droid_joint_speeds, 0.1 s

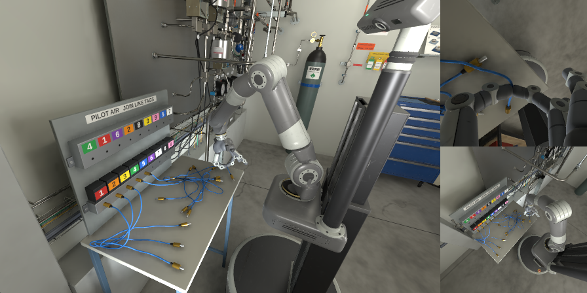R joints -22 26 -44 120 -151 -63 -61, 432 -135 758, -23 -5 -97, -63 -75 19, 0, tips 0 -13 159, 30 95 176, 0 6 161, -30 106 172. Torso joints 561. Camera 97 750 1353, 36 -82 -45, -90 -43 6

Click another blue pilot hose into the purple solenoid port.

[0.14, 0.20, 0.09, -0.12, 0.11, 0.05, -0.13, 1.00, 0.000, 0.000, 0.000, 0.000, 0.000, 0.000, 0.000, 0.000, 0.000, 0.000, 0.000, 0.000, 0.000]
